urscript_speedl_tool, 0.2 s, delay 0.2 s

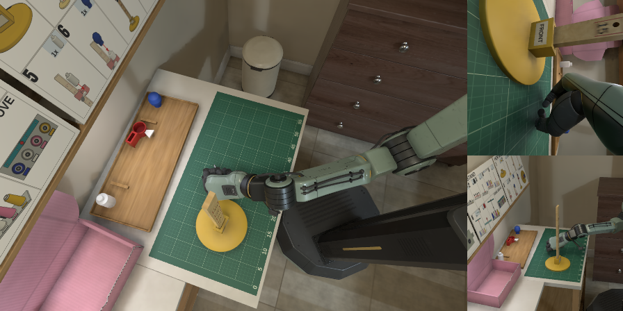R -62 792 234, -24 71 66, -94 0 -34, 16, tips 20 31 149, 20 81 150, 8 53 89, -13 48 80. Base. Camera 810, -1 94 35, 100 1 0

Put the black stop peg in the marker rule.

speedl(in_tool([0.003, -0.005, 0.002, -0.05, -0.01, -0.05]), a=5)
rq_move(219)
set_thumb([0.000, 0.000, 0.000])
set_index([0.000, 0.000, 0.000])
set_middle([0.000, 0.000, 0.000])
set_ring([0.000, 0.000, 0.000])
set_base([0.000, 0.000, 0.00])
